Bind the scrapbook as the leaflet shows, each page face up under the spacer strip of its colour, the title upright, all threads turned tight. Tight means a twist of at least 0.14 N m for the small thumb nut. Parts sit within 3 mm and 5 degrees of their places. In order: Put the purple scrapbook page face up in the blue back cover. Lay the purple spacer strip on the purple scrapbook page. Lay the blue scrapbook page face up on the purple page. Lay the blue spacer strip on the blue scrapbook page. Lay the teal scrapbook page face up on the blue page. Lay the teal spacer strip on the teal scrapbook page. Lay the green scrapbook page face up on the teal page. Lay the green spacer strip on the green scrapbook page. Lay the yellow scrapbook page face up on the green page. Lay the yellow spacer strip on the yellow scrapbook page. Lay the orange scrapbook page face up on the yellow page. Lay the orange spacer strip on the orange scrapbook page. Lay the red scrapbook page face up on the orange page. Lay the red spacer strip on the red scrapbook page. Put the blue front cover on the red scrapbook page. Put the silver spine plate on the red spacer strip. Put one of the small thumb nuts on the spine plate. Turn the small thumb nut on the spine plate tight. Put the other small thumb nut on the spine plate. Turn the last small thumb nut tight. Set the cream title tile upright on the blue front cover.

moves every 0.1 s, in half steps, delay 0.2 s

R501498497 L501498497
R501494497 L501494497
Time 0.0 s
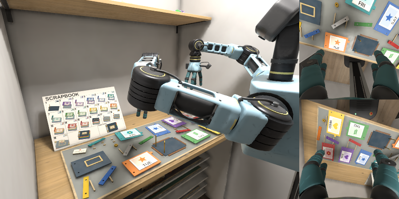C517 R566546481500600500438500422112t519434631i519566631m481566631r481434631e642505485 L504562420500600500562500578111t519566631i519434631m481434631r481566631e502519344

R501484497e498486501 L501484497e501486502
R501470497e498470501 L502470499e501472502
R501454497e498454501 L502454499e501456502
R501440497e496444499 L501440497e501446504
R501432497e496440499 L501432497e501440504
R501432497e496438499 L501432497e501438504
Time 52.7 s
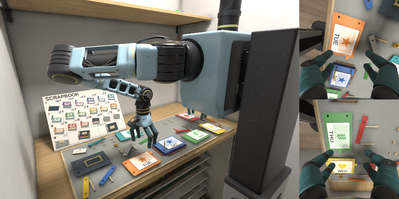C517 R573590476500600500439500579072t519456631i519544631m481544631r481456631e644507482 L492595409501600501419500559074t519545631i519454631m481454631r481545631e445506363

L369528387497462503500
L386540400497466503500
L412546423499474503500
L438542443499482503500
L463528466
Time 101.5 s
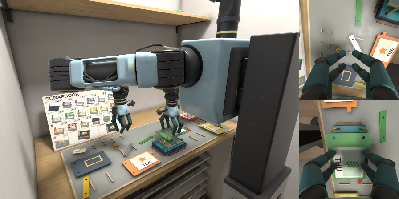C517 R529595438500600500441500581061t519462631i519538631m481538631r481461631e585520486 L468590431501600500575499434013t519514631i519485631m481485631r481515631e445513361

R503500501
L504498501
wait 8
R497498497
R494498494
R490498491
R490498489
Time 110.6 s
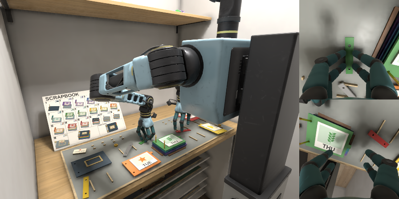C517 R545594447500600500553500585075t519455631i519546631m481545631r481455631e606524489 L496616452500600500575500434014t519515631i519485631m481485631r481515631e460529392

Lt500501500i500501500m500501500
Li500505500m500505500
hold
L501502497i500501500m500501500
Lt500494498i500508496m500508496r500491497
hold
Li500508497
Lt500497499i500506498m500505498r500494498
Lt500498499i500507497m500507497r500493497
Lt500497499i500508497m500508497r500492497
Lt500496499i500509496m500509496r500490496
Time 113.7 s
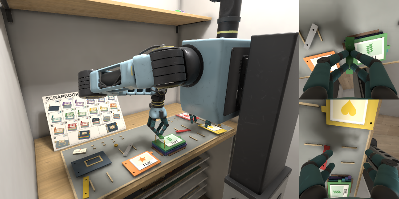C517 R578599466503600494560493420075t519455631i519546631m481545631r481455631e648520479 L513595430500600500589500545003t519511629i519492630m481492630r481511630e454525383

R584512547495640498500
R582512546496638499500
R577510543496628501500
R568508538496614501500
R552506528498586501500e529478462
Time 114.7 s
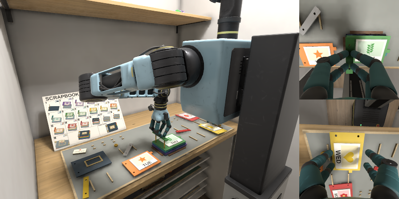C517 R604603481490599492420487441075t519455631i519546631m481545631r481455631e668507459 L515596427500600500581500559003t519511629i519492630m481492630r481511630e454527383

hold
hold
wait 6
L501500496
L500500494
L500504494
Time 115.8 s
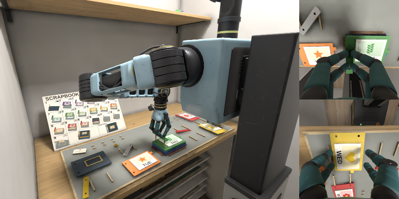C517 R604604482490599493419488443075t519455631i519546631m481545631r481455631e668507459 L515596427500600500581500559003t519511629i519492630m481492630r481511630e454527383

L499508496
L499512498
L499514498
L499516498
L499516496
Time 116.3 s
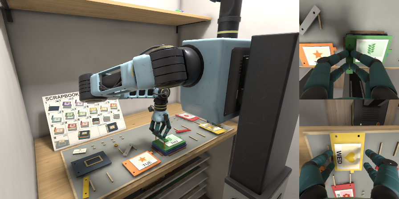C517 R604604482490599493419488443075t519455631i519546631m481545631r481455631e668507459 L515597427500600500581500559003t519511629i519492630m481492630r481511630e454528383

L499514496
L499514496
L499514498
L501516497
L501514497
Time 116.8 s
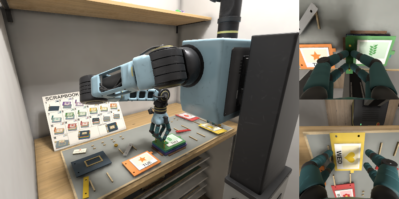C517 R604604482490599493419488443075t519455631i519546631m481545631r481455631e668507459 L515600427500600500581500559003t519511629i519492630m481492630r481511630e454529382

L501514497
L499514498
L499514498
L499514498
L499514498
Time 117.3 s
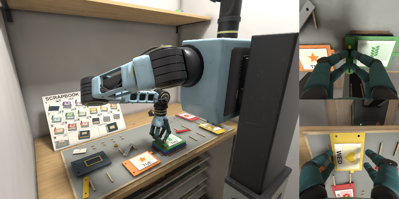C517 R604604482490599493419488443075t519455631i519546631m481545631r481455631e668507459 L515604427500600500581500559003t519511629i519492630m481492630r481511630e455531382

L499516496
L499516496
L501516496
L501512497
L499510498
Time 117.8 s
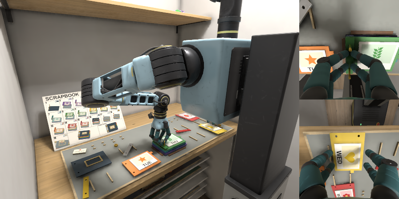C517 R604604482490599493419488443075t519455631i519546631m481545631r481455631e668507459 L515607427500600500581500559003t519511629i519492630m481492630r481511630e456532382

hold
L499502498
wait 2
R499506496 Li500528481
R499516496 L499498498t500489495i500519489m500519489r500480489
R499524496 Lt500499500i500502498m500502498r500496498
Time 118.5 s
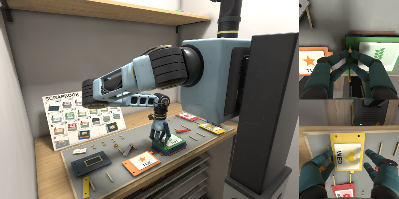C517 R604604482490599493419488443075t519455631i519546631m481545631r481455631e668507459 L515608427500600500581500559003t519511629i519492630m481492630r481511630e456533382

R499530498 L499496498t500506502i500492501m500492501r500506501
R501532497 L499492498t500507502i500490502m500490502r500507502
R501532497503498501500 L499482498r500508502
R499528498 L499460498t500502500i500496501m500496501r500504501
R499524498 L501438497r500501500e488468502
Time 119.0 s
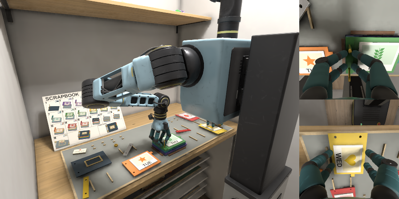C517 R604608482490599492419488443075t519455631i519546631m481545631r481455631e667509461 L515608427500600500581500559012t519515631i519487630m481487630r481514630e456533382

R499516496500500500500 L501430496
R499510496 L499432496
R499506498 L499454496
R499502498 L499474498
hold
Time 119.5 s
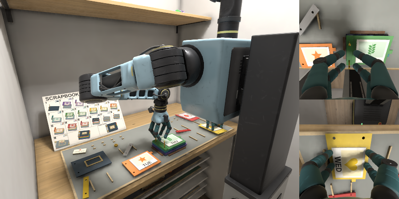C517 R604613481490599493419488442075t519455631i519546631m481545631r481455631e665510463 L515597427500600501581500559018t519517631i519483631m481483631r481517631e454527382

hold
Ri500499500
Rt500500501
Rt500507501i500500499m500494500r500506500
Rt500505500i500494500r500507500
Rt500507500i500489500m500490500r500511500
Rt500508500i500487500m500488500r500512500
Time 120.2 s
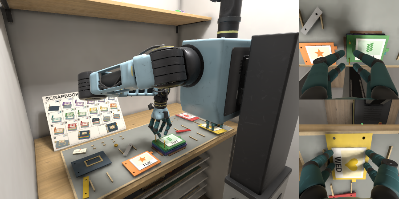C517 R604613482490599493419488442073t519456631i519545631m481544631r481456631e665511463 L515594427500600500581500559018t519517631i519483631m481483631r481517631e454526383

Rt500510499i500486499m500486499r500513499
Rt500510499i500486499m500486499r500514499
Rt500510499i500485498m500485498r500516498
Rt500511499i500484498m500483498r500517498
Rt500512499i500482498m500482498r500518498
Rt500513498i500481497m500480497r500520497
R499500498t500514498i500479497m500479497r500521497 L499500496500502500500m500501500r500499500
R499488496t500515498i500478496m500478496r500523496 L487502488t500496499i500507498m500508498r500492498
R499470496500498500500t500516498i500476496m500476496r500524496 L472504476500504500500t500498500i500502500m500502500r500498500
R490440491500484500500t500517497i500475495m500475495r500525495 L443508452500506500500t500495498i500509497m500509497r500491497
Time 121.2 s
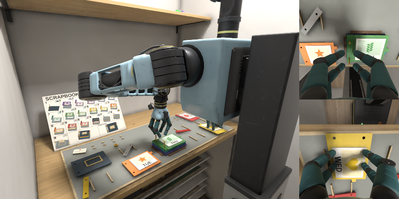C517 R604613482490599493419488442061t519462631i519539631m481539631r481462631e665510463 L515594427500600500581500559018t519517631i519483631m481483631r481517631e454526383

R480416486502466499500t500518497i500474495m500473495r500527495 L413514429500510500500t500501501i500499501m500499501r500501501
R462418475502438499500t500519497i500472494m500472494r500528494 L387518406500512500500t500501501m500497501r500502501
R446436466502412499500i500471494m500471494r500530494 L367522392500514500500
R433460460501388497500t500520496i500469493m500469493r500531493 L357524383500516500500
R425478456504374499500t500521496i500468492m500468492r500532492 L352524380498516501500m500499500
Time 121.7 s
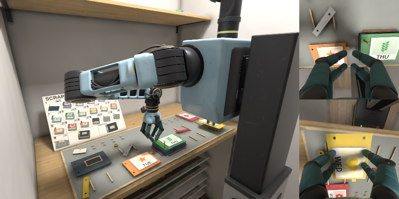C517 R602602480491599492429488430061t519462631i519539631m481539631r481462631e667508460 L502596418500600500584500554011t519515631i519487630m481487631r481513631e448523367

R422488453504366499500t500522496i500467492m500467492r500533492 L352524380498516501500r500501500
R419492450504364501500t500523495i500465491m500465491r500535491 L351524378498516501500
R419492450503362501500t500524495i500464490m500464490r500536490e418544569 L351524378499518503500
R419494450503362501500t500525494i500463489m500463489r500537489 L353524378499518503500
R421494449503362503500t500526494i500462489m500461489r500538489 L362522385499516503500
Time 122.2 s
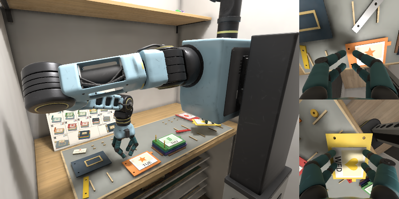C517 R587597472500600490505490401061t519462631i519539631m481539631r481462631e658515471 L473601395501600500589499545013t519515631i519485631m481485631r481515631e450515328

R421494449503362503500i500461488m500461488r500539488 L375520398501514502500e546480439
R421494449503362503500 L405514421501510502500e533488461
R421494451501362504500 L432510445501508502500e520496478
R421494451501362504500 L463506468e510498492
R421494451500362506500 L483504483e504500499
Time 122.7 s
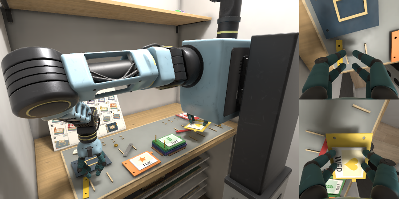C517 R571596462506600496585492448061t519462631i519539631m481539631r481462631e639523483 L446606373501600500593499535013t519515631i519485631m481485631r481515631e461509311

R421494451500362506500 Le500500500
R423494451498362505500
R423494451498362505500e393494508
R423494451498362505500
R421494451497360503500
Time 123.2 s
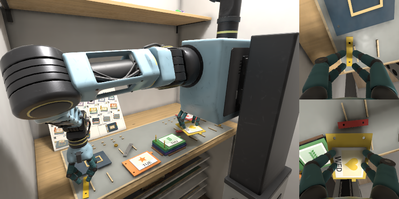C517 R554595452505600502591495540061t519462631i519539631m481538631r481462631e617526489 L441607369500600500594500534013t519515631i519485631m481485631r481515631e462509309

R421494451497360503500
R421492451497362503500
R424494452494364502500
R429494455496372501500
R437496460496386501500
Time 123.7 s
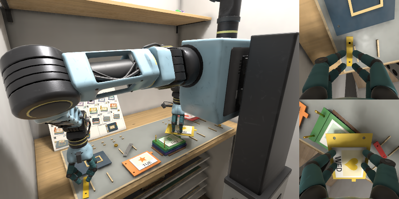C517 R538594443501600502518497598061t519462631i519539631m481539631r481462631e596524488 L441607369500600500594500534013t519515631i519485631m481485631r481515631e462509309

R451500470496412501500
R467504480498440501500
R483504487498466501500 L503498501
hold
hold
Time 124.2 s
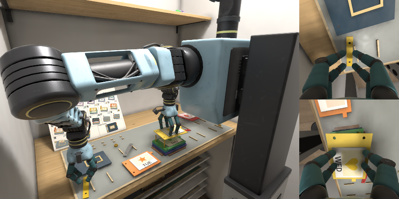C517 R525594435501600500448500585061t519462631i519539631m481539631r481462631e582522484 L441607369500600500594500534013t519515631i519485631m481485631r481515631e462509309

hold
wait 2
R502500499500498500500
L504498501
hold
hold
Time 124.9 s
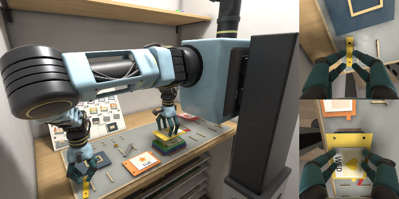C517 R524594434500600500442500581061t519462631i519539631m481539631r481462631e581522483 L441607369500600500594500534013t519515631i519485631m481485631r481515631e462509309

hold
R504500501 L504498499
hold
R507502502501500502500
R507506502
R506510500
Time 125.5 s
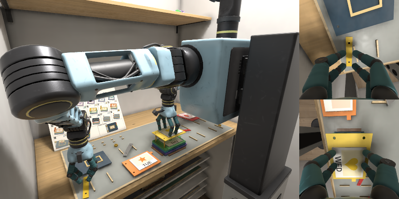C517 R524594435500600500441500581061t519462631i519539631m481539631r481462631e581522483 L441607370500600500594500534013t519515631i519485631m481485631r481515631e462509309

R504512501
R502514499
R502514499
R502514499
R502514499
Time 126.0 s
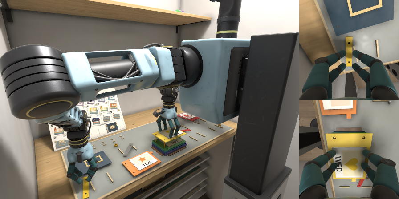C517 R525597435500600500441500581061t519462631i519539631m481539631r481462631e581523483 L441607370500600500594500534013t519515631i519485631m481485631r481515631e462509309

R502514499
R503514501
R504514501
R504514499
R504514499
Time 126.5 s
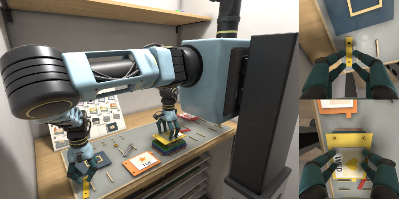C517 R525600435500600500441500581061t519462631i519539631m481539631r481462631e581525483 L441607370500600500594500534013t519515631i519485631m481485631r481515631e462509309

R502514499
R502514499
R502514499
R502514499
R503514501
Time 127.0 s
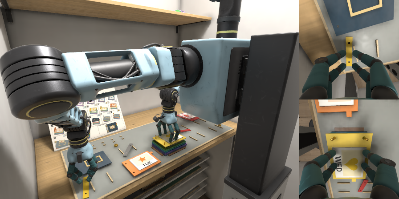C517 R525603435500600500441500581061t519462631i519539631m481539631r481462631e581526482 L441607370500600500594500534013t519515631i519485631m481485631r481515631e462509309

R503514501
R504512499
hold
hold
R502500499
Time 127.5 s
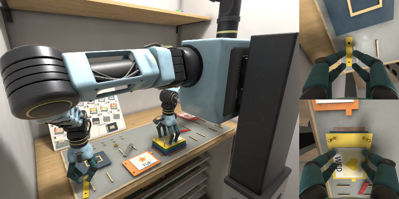C517 R525606435500600500441500581061t519462631i519539631m481539631r481462631e581527482 L441607370500600500594500534013t519515631i519485631m481485631r481515631e462509309

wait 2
Rt500525494i500462489m500462489r500538489
R502498499t500516498i500474495m500474495r500526495
Rt500502500i500494500m500494500r500506500 L504504494
R502496499t500494500i500506500m500506500r500494500 L506512487
R502490499t500492500i500507500m500507500r500493500 L511518477
R503484501m500508500r500492500 L514522468
R508476504t500497500m500504500r500496500 L518524460
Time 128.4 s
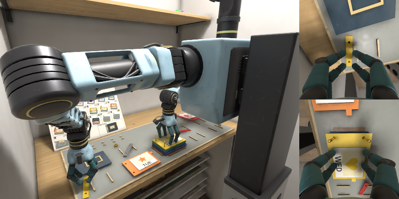C517 R525606435500600500441500581065t519459631i519540631m481540631r481460631e581528482 L442608368500600500594500534013t519515631i519485631m481485631r481515631e462509309

R513470508i500501500m500501500 L519526457
R530466525 L518526460498500501500
R548464545t500501500 L517524464e507502489
R567462565 L512520475
R577462575 L509516484
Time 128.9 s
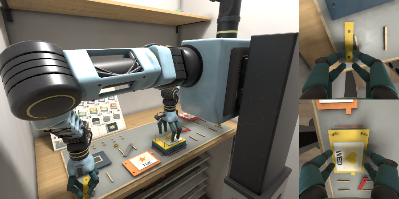C517 R527601437500600500441499581075t519454631i519545631m481545631r481455631e583525484 L445613361500600500594500533013t519515631i519485631m481485631r481515631e464508307

R570468567 L506510492
R554476551 L503506497
R533486529
hold
Li500499500
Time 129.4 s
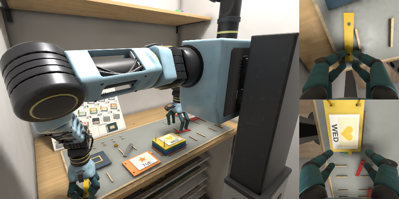C517 R540594449499600500441499581074t519455631i519545631m481545631r481455631e600519490 L446616358500600500594500534013t519515631i519485631m481485631r481515631e464508306

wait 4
R503500501
R505500502
hold
hold
hold
